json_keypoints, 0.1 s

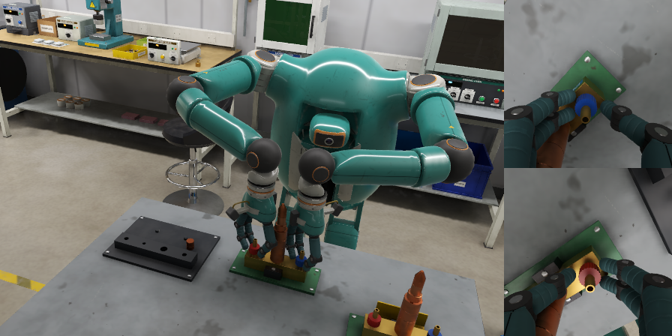R 508 -82 59, 0 -1 -100, -52 -85 1, 26, tips 0 -23 146, 12 21 146, -12 21 146. L 508 29 60, 0 -1 -100, 76 65 -1, 28, tips 0 23 145, 12 -22 147, -12 -22 146. Base. Camera 1267 120 681, -85 -25 -47, -31 95 6
{"right": {"points": [507.5, -80.5, 179.1, 519.7, -62.1, 58.9, 495.6, -101.5, 59.3], "thumb": [0.0, -22.6, 145.6], "index": [11.5, 20.7, 146.2], "middle": [-11.5, 20.6, 146.1]}, "left": {"points": [508.2, 29.3, 180.2, 525.8, 44.2, 60.0, 489.7, 13.1, 60.3], "thumb": [0.0, 22.7, 145.0], "index": [11.5, -22.0, 146.8], "middle": [-11.5, -22.1, 146.4]}, "base": [0.0, 0.0, 0.000]}

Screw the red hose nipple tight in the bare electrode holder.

{"right": {"points": [507.7, -80.4, 179.3, 520.0, -61.9, 59.2, 495.6, -101.3, 59.5], "thumb": [0.0, -20.7, 145.6], "index": [11.5, 19.5, 146.5], "middle": [-11.5, 19.2, 146.1]}, "left": {"points": [508.2, 29.5, 180.3, 525.3, 43.7, 60.2, 490.2, 13.8, 60.5], "thumb": [0.0, 20.8, 145.0], "index": [11.5, -19.0, 146.3], "middle": [-11.5, -19.6, 146.4]}, "base": [0.0, -0.1, 0.000]}
